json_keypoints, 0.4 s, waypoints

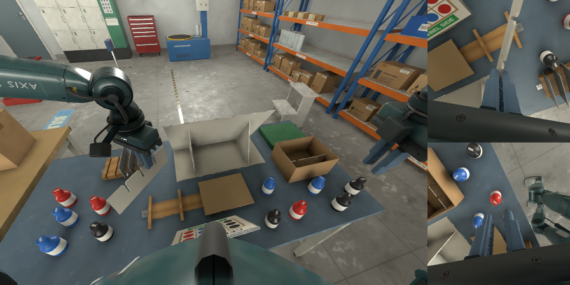R 331 -350 320, 0 0 -100, -100 0 0, 16. L 387 181 256, 0 -1 -100, 43 90 -1, 2. Base. Head 0 43. Camera 112 0 587, 73 0 -68, 0 -100 0
{"right": {"points": [330.6, -349.8, 439.6, 349.2, -349.9, 319.7, 313.1, -349.9, 319.5]}, "left": {"points": [387.6, 181.3, 375.8, 391.9, 190.5, 255.7, 382.5, 170.6, 255.9]}, "base": [0.0, 0.0, 0.000], "head": [0.000, 0.749]}

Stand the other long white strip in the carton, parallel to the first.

{"right": {"points": [330.5, -350.3, 439.6, 349.4, -350.2, 319.7, 313.3, -350.2, 319.5]}, "left": {"points": [385.4, 178.7, 374.9, 389.4, 188.2, 254.8, 379.9, 166.8, 255.1]}, "base": [-0.1, 0.2, 0.000]}
